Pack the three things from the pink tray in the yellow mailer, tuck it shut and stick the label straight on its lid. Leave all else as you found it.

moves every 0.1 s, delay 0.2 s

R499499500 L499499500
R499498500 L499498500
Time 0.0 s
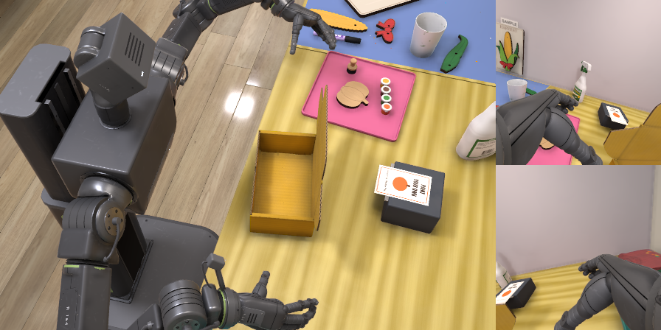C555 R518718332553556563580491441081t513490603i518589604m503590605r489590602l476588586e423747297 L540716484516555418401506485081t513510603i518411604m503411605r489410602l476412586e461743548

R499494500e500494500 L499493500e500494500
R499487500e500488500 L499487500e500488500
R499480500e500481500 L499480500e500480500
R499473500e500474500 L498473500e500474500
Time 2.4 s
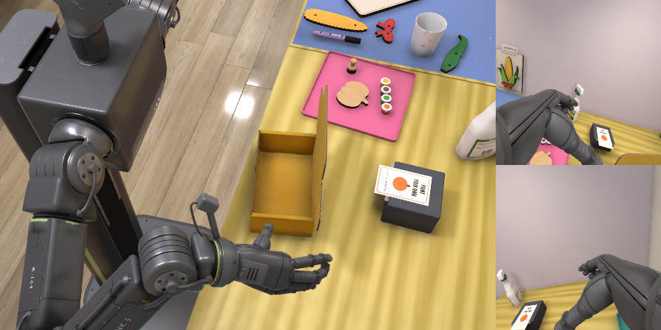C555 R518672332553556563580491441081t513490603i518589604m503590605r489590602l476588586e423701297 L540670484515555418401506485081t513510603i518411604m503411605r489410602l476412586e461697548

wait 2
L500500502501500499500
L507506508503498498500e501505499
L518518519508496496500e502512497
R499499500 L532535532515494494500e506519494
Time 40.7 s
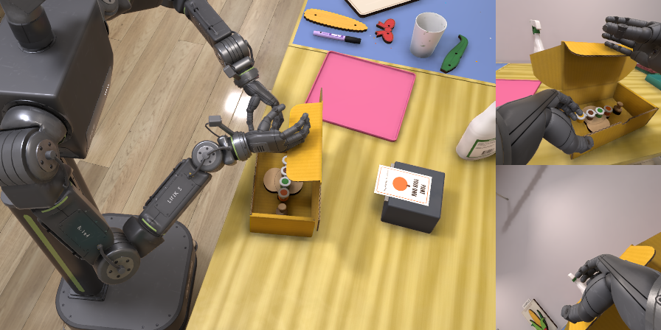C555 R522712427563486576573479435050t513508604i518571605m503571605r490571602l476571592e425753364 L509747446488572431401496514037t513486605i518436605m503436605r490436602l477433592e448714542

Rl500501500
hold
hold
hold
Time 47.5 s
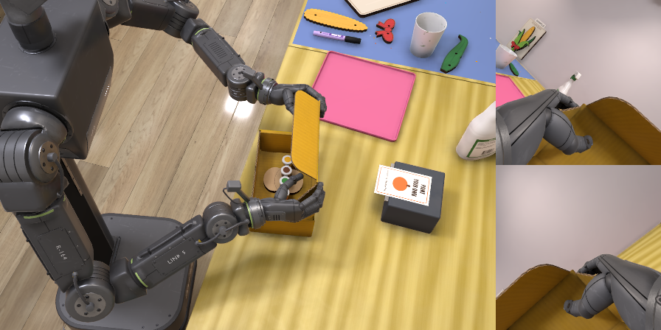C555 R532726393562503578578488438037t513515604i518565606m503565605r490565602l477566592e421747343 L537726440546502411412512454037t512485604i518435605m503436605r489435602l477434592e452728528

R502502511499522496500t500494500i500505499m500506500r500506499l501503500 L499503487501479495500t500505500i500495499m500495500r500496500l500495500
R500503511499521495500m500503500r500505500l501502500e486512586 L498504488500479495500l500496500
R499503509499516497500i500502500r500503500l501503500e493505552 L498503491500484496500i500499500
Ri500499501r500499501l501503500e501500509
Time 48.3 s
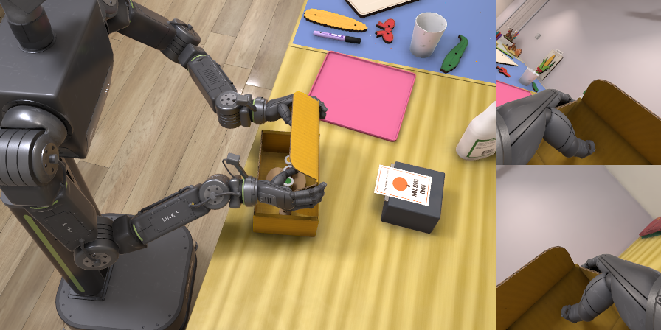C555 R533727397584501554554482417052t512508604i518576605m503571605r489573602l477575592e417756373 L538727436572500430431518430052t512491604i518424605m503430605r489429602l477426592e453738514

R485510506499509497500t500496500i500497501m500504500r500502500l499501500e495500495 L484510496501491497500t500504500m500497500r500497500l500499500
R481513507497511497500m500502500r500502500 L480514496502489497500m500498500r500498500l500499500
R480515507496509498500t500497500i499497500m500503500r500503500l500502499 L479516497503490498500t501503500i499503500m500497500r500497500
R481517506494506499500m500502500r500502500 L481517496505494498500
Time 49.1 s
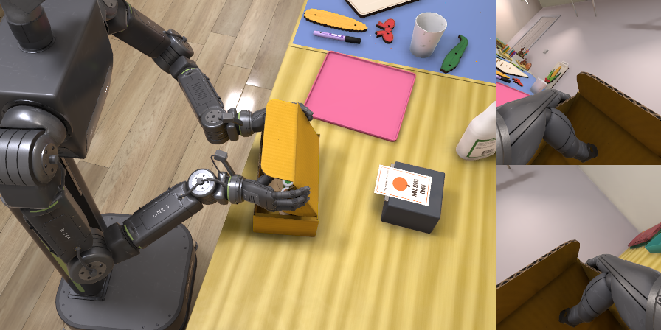C555 R526733399590501543542474413063t512502605i518579605m503577605r490580602l477577591e414755366 L530733436580501440442526423063t513498604i518420605m503423605r490420602l477422591e448743509

R488514503489485503500 L487515498511515502500r498501500l500497499
R491512503492487503500i500493502 L490512498508513502500i499507502l500497499
Ri500492502r498495501 L495508498i499509502r497504501l499497499
R498504503i500492502r498493501 Li500509502r497506501
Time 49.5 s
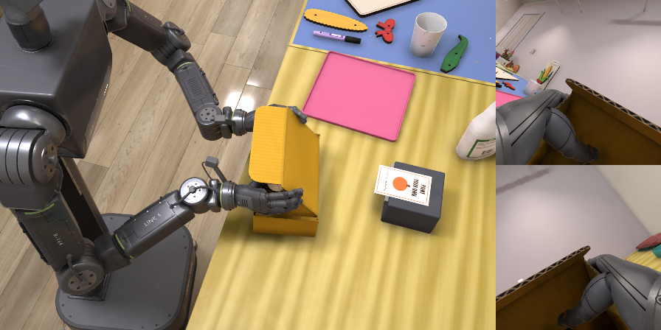C555 R521737400585509552551465421070t512499605i517584604m503580605r490585601l477581589e410755359 L525737436573508433434535433070t513501604i516416604m503420605r491415601l477421590e447741515

Ri500492502r498492501 Li501510502
Ri501492502r498492501 Li501509502r497507501
Ri501494501r498494501l500502499 Lt500499500i501509502m500501500r497509501l500501501
R500504503497495500500t500504501i501497501m500499500r499496501l500497501 L500504496503504500500i501509502
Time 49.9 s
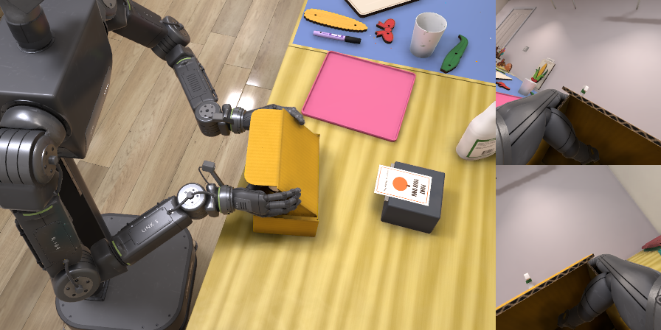C555 R520738400583511555555464424070t512499605i516582605m503580605r490585601l477581589e409754355 L524738436570510430432536437069t513501604i516419605m503420605r490416601l476418589e446739518

R500506503493490499500t500509501i501496501m500498500r500496501l500495502 L499506496507509499500t500498500i502506501r497506501l501500500
R500508502489485498500t501513501i501493501m500496500e506490472 L499509497511513497500t500499500m500501500r498507501l500501501
R500510502487483498500t501513500i501491501l500498501e507488469 L500509496513516497500t500498500i502503500r498505501l500499500
R502510502486482498500t500506500i500493501r500496501e510487470 L501509496513517497500t500496500i501501500r499503501l500503501
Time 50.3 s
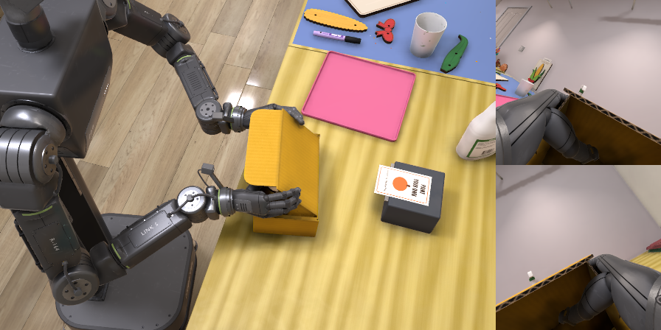C555 R520739400579513560559459431061t513506606i517582605m503578605r490585601l477577591e409752351 L524739436566513426429541443066t513499604i517420605m503421605r490417601l477419589e446737521

R503508503487483499500t500504500i500493502 L503508496513517498500t500498500m500501500r499502501l500499500
R504507503488483500500t499490499i501494500r499491500 L503507497513517499500t500497500i500504501r500502501l500504501
R504506504488483502500t500491499i501491500m500498500r499489500e513487479 L502506497512517500500t500499500i501504501l500501501
R503505504489483502500i501491500r500488500l501499500e514485479 L501505497511517501500t500497500i501505501r500502500
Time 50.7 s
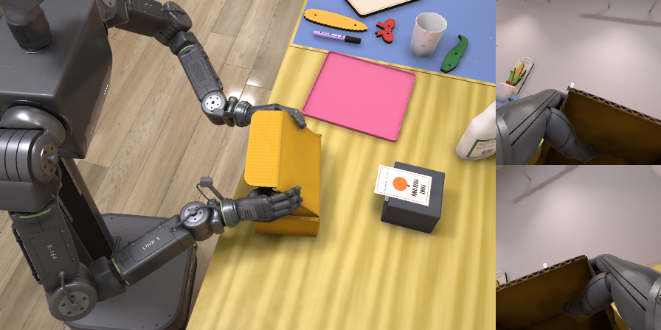C555 R520741399568520570569449448054t513512605i517581605m503577605r490582602l476578591e411748342 L524741436554521418423550462065t513497604i517417604m503422605r489416602l477421590e448732527

R501505505490482503500i501493500r500488501l502498501e517482476 L500504496510517502500t500493500i501506501m500502500r500501500
R500504505492485503500t500499500m500498500r500487501e516484479 L500503496509515502500t500487500i500509501m500504500r500502500l501500500
Rr500486501e512489486 Lt500502500i501507500r500506501l502502501
Rm500497500r501485501l505497501 Li501505500m501505500r500508501
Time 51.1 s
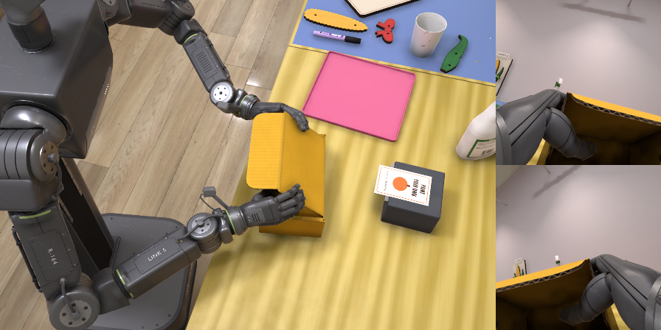C555 R521742399558529577576446463057t513504605i518572605m503576605r489581601l474579590e414745337 L524742437542529414418553478058t513492604i517421605m503421605r489416602l474419590e449727531

Ri500503501r501484500l506497501 Lm501506500r500509501l505504502
Rr502484500l506497501 Lr501510501l506505502
Ri499503500m500497500r502483500l507497501 Li500500501m500506500r501512500l507506502
Rr502483500 Li500499500m500506500r501513500
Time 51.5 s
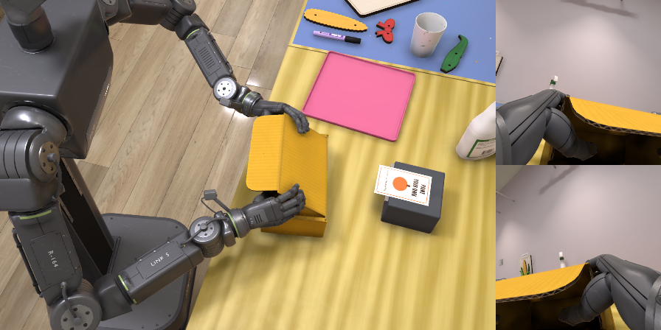C555 R521743399554532578578446468057t513504605i518573606m503575605r489580602l473577591e416742333 L524743437538533413417553484057t513495604i518427605m503423605r489417602l472419589e450725532

Rr501483500 Li500499500m500506500r501514500l508506502
Rr501483499l507498500 Li500499500r501515500l508506502
Rm500500499r501483499l509499500 Lr501515500l509507502
Rm500501500r501483499 Lr500516499l510508502
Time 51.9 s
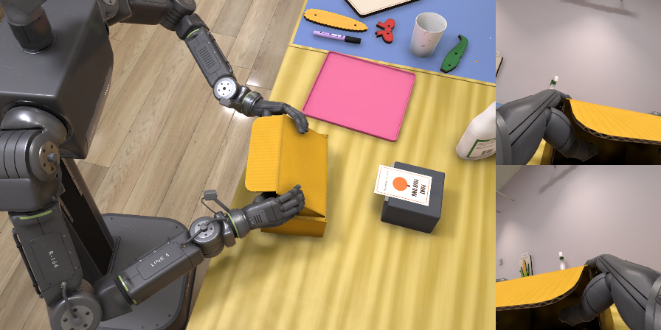C555 R521743399554532578578446468057t513504605i517574605m503573606r489577602l474575592e416741332 L524743437538533414417553484057t513495604i518426605m503426605r489420602l472421590e450725532

Rm500502500l510499500 Ll511508502
R499500507l510500499 L497499494t500504500i500496500m500498500r500512500l511505501
R499500506r501484499 L497496497499504500500t500510500i500491500m500490500r501507501l512500499
R500500506l510502499 L498493501t500514499i500490500m500483500r500497503l511494497
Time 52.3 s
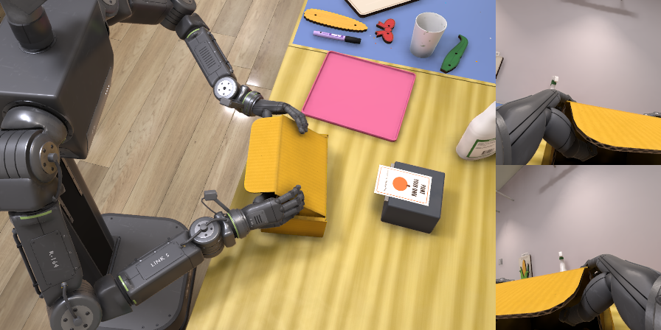C555 R521743398554533577578446468058t513504605i517574605m503574605r489575602l475574592e416741332 L524743438538533414417553484058t513496604i518425606m503428605r489423602l473424591e450725533

Rl510503498 L498489507t500511499i500492499r500496502l512495497
Rl510504498 L498487512i500494499r500497501l511495497
R499501504l508505498 L497487518r499498500l509495496
Rl505505498 L497488524r499496500l508495496
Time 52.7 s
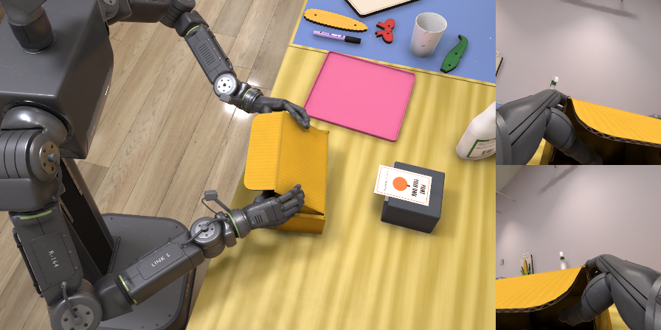C555 R521743399553532578578446469058t513504605i517574605m503575605r491574602l477572592e416742333 L524741439537533413416553484081t513510603i518414605m503412605r491417604l477419589e450724534

Rr499494500l500502499 L496488529r499494499l500494497
Rr498497500l498501500 L495484533500499499500r500495498l498495497
Rr498499500 L496474537499494496500
Rr498500500l498499501 L496463533499490493500l498498499
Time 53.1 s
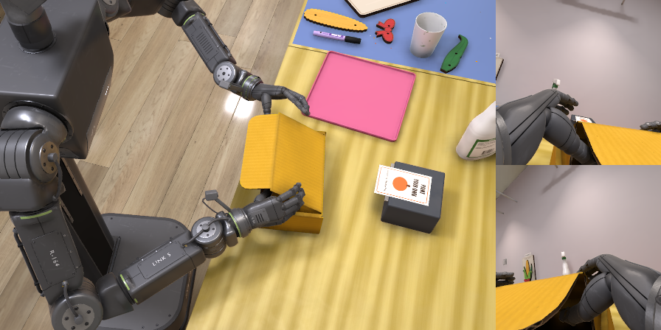C555 R521743400552532579579446470058t513504605i517574605m503575605r491566602l479577591e417742333 L523737448536533412416553486081t513511603i518411604m503411605r490411603l479414587e446717541

Rr498501500l499499500 L496455515503487492500
Rr499502500 L495456490509487493500
Rr499503500 L493465462514489495500e527499487
Rr499504500 L490477442517493498500
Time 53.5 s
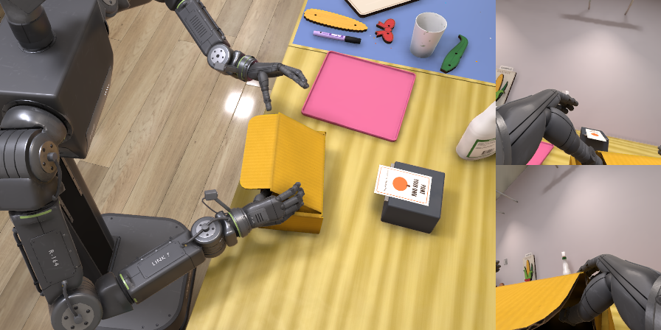C555 R521743400552532579579446471058t513504605i517574605m503575605r489568602l477575592e417742333 L523726456547530417422558478081t513511603i518411604m503411605r490410602l477413586e443712546

Rr499504500 L488485431520496500500
L488491427522498501500
Rr500502500l498503499 L488496426523498501500
Rl498503499 L490499425523497500500
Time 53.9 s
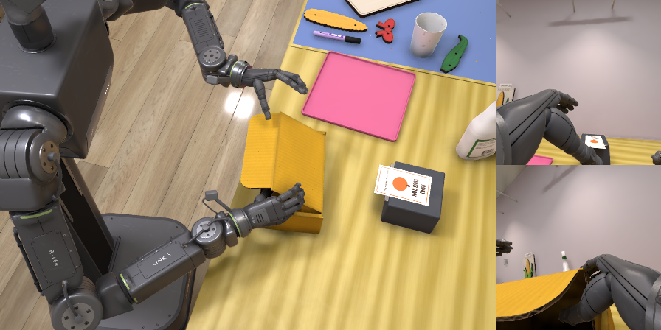C555 R521743400552532579579446471058t513504605i517574605m503575605r488573602l478574592e417742334 L521718439555543428426564481081t513511603i518411604m503411605r490410602l477413586e453713539

Rr501501501l498504499 L491501425523495498500
L492501433520494498500e534520421
L494500454514496498500e519516443
Rl500499500
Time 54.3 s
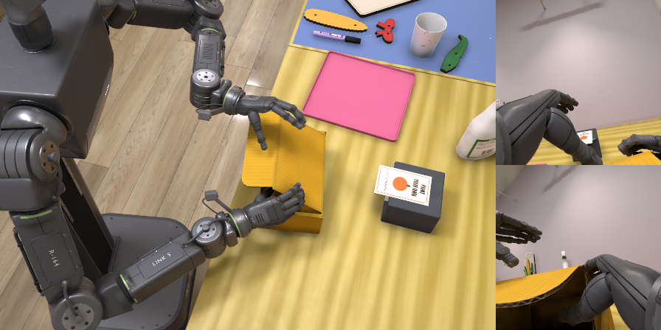C555 R521743400551532579579446471058t513504605i517574605m503575605r489576603l477577591e416742334 L518719413558560445427568496081t513511603i518411604m503411605r490410602l477413586e473719512

Rr500499500
L498500500
Rr500498499l500499500
Rl500501500
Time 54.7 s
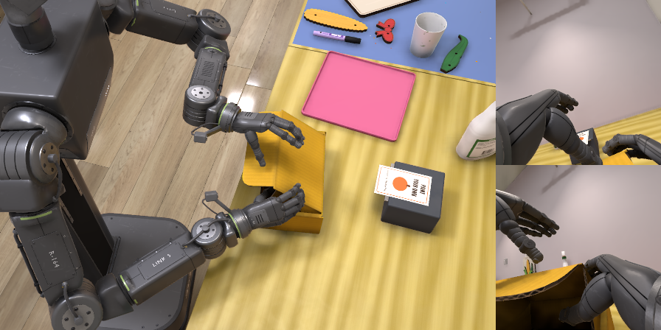C555 R521743400551532580579446471058t513504605i517574605m503575605r490576603l477576591e417742333 L517719407560563450427569499081t513511603i518411604m503411605r490410602l477413586e474722504

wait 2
Rr499498500l500499500 L499499501
hold
Rr499497500
Rr500497500l500499500
Rl501498501
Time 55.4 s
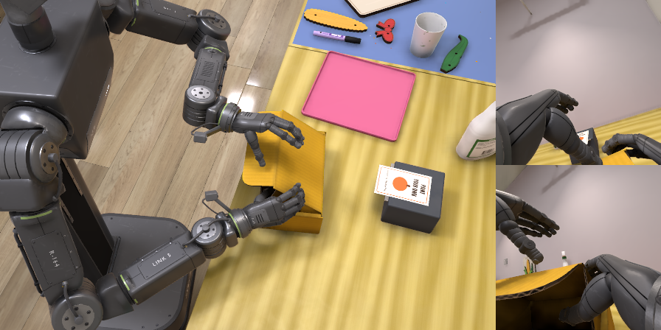C555 R521743400551532580579446471058t513504605i517574605m503575605r489576602l477576591e417742333 L517719407560563450427569499081t513511603i518411604m503411605r490410602l477413586e474722504

hold
Rl500499500
Rl500501500 L498505504e494507503
Rt500498500i500502500m500502500r500499501l499503499 L496512509e486514508
Rt500492500i500508500m500508500r499506501l499509497 L496518510500501500500e483516510
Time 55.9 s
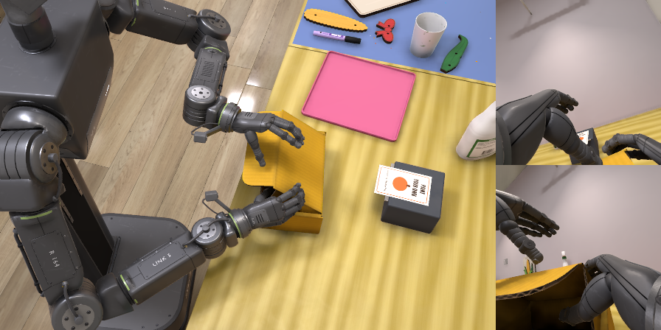C555 R521743400551532580579446471058t513504605i517574605m503575605r490576602l477575592e417742333 L517719407560563450427569499081t513511603i518411604m503411605r490410602l477413586e474722504

Rt500487499i500513500m500513500r499512501l499512494 L497520507
R499498498t500488498i500512499m500512500r499515499l500508496 L499516504
R498495494r500509499l500506497
R496490489r501503499l499505498
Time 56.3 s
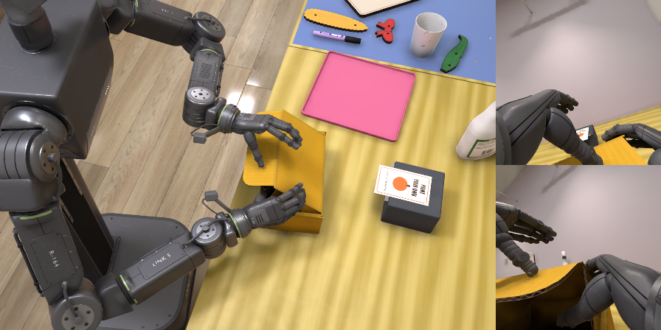C555 R521743400551532580579446471079t513494604i517585605m503585606r489585603l477583588e416742333 L516724410559563449427569499081t514510604i518411604m503411605r490410602l477413586e469727507

R493486484t500499500l499504498 Lt497501499
R491485481 L499501500
R490486478
R489487474 Lt496501500
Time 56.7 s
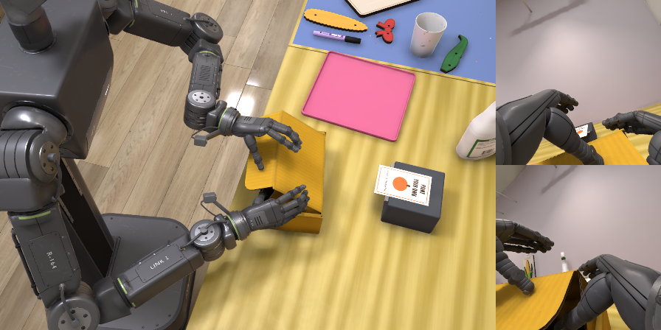C555 R519740396551532579579447470081t513489603i517589604m503589605r490590602l476587586e415739328 L516726410559563449427568500081t515510603i518411604m503411605r490410602l477413586e469727507

R488487472 L500500501
R489481469500505501500 L500500501
R489476468499512503500e493462465 L500501501t497501499
R494475474499516508500e506451460 Lt497501499
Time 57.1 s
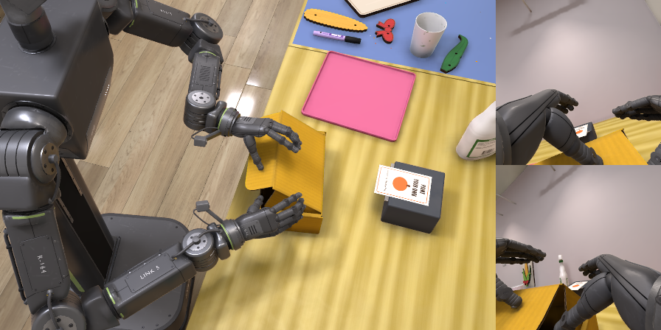C555 R517737389551532579579447470081t513489603i517589604m503589605r490590602l476588586e411736325 L516726410559563449427568500081t513510603i518411604m503411605r490410602l477413586e469727507

R498478483500517513500
R504485493501515517500
R508491500502514520500 Lt496500499
R512497506503511521500 Lt496499500
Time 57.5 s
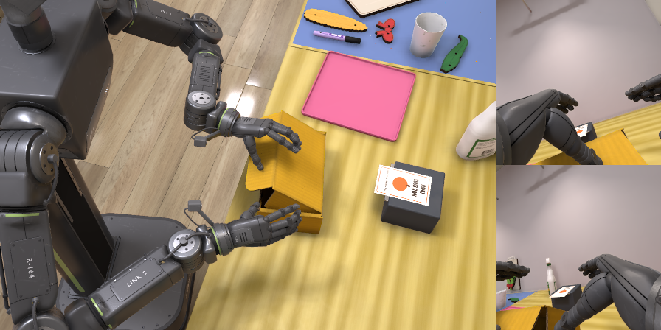C555 R515728380561537571578453458081t513489603i517589604m503589605r490590602l476588586e413720312 L516727410559563449427568500081t513511603i518411604m503411605r490410602l477413586e469727507

R515502511503509522500 Lt496498500
R517505514504507523500 Lt496497500
R518506515505505523500
R518505515506503524500
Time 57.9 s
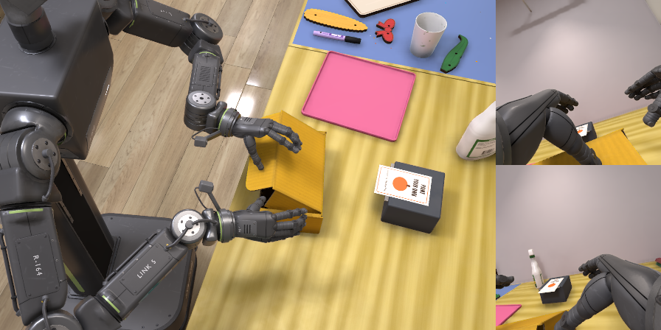C555 R518728380560546565580470447081t513489603i517589604m503589605r490590602l476588586e420717311 L516727410559563449427568499081t511511603i518411604m503411605r490410602l477413586e469728507

R518505515507501523500e536492512 Lt499498500
R519505514507500523500 Lt500498500
R520506513507498523500 Lt501499500
R521506514508496523500 Lt502499500
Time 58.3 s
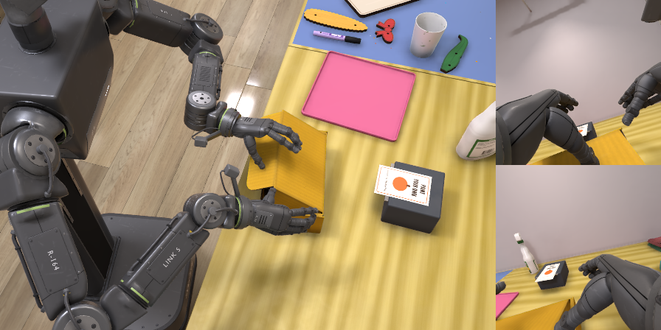C555 R525730385548557566581498442081t513489603i517589604m503589605r490590602l476588586e434715316 L516727410559563449427568500081t509508602i518411604m503411605r490410602l477413586e469727507

R521506514509495522500 Lt500499500
R522507515509494521500 Lt502500500
R523507515510492520500 Lt501499500
R524509516510490518500 Lt499499500
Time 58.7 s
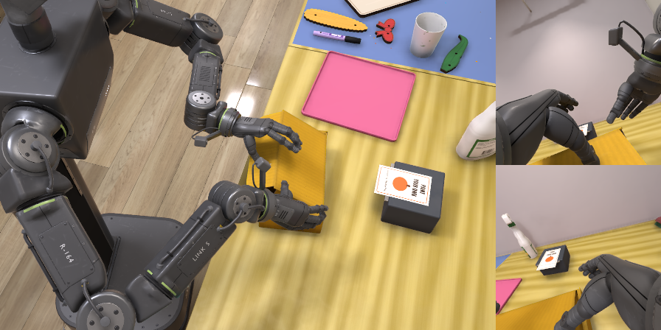C555 R532733389531561573581523446081t513489603i517589604m503589605r490590602l476588586e444712320 L516727410559563449427568500081t511508602i518411604m503411605r490410602l477413586e469727507

R525510518511488516500 Lt499498500
R522512520511486512500 Lt500499501
R518515522511485509500 Lt503499501
R512518524510484505500 Lt499499500
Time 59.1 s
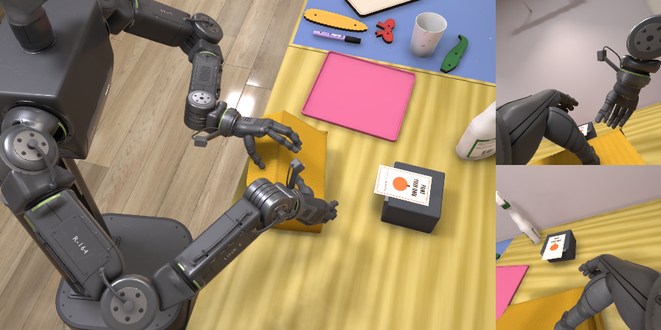C555 R538736394513557581579543457081t513489603i517589604m503589605r490590602l476588586e451711325 L516727410559563449427568500081t511507602i518411604m503411605r490410602l477413586e469727507

R507520525510484502500
R503516520507488500500 Lt499500500
R500510512504493499500 Lt502500500
Lt499500500
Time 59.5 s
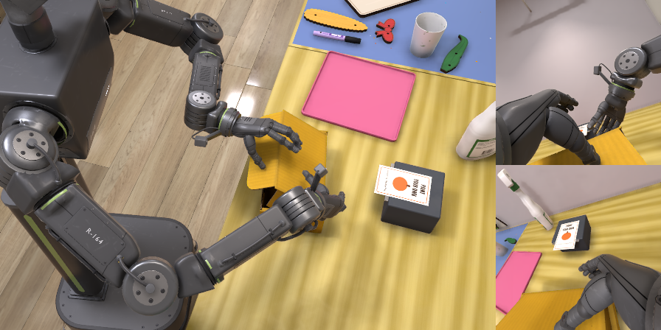C555 R543742402492546588582554479081t513489603i517589604m503589605r490590602l476588586e459715336 L516727410559563449427568500081t512506603i518411604m503411605r490410602l477413586e469727507

Lt499500500
Lt499500500
Lt502501500
Lt498500500
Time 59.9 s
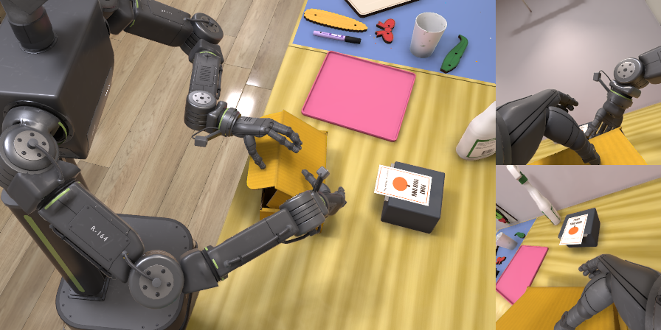C555 R543744404488544589583554484081t513489603i517589604m503589605r490590602l476588586e459716337 L516727410559563449427568500081t512506603i518411604m503411605r490410602l477413586e469727507

Lt498500500
Lt499500500
R497501500501500501500 L502500500t499501499
R492505500501501503500 L509499499t502501499
R488507499 L514500499t498501499
R489506499501501503500e496500494 L514502499t498500500
L512505499
